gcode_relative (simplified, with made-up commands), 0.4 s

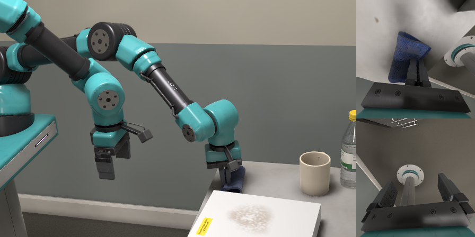R 573 -210 925, 0 0 -100, 0 -100 0, 94. L 794 9 773, 3 2 -100, -95 -32 -4, 3. Camera 1155 -1371 1643, -30 85 -43, 95 29 -8

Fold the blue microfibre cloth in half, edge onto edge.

T2 G91 G1 X1.7 Y1.0 Z11.0 A0.4 B-1.2 C2.2 S2.7
